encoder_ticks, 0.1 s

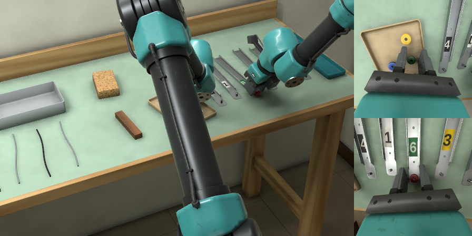R joints -6 50 106 -93 11 -109, 734 -105 23, 43 17 -89, 37 -93 0, 29. L joints -9 51 106 -97 23 -81, 732 98 27, 46 2 -89, 4 -100 0, 29. Camera -494 400 887, 78 -17 -60, -23 -97 -2
1982,2617,3253,988,2169,804,29,1943,2627,3256,948,2311,1124,29

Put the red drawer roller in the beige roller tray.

1985,2619,3253,973,2167,817,29,1945,2628,3256,940,2310,1130,29
